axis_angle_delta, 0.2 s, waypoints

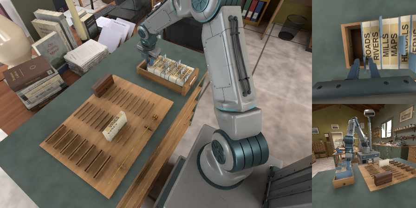R 563 -329 101, 13 -18 -97, -99 3 -14, 22. Base. Camera 156 260 697, 32 -50 -81, -86 -52 -2

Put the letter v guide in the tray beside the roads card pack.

position: 0.0 0.1 0.2; rotation: -0.94 0.33 -0.04 0.1
base: 0.0 0.0 0.0
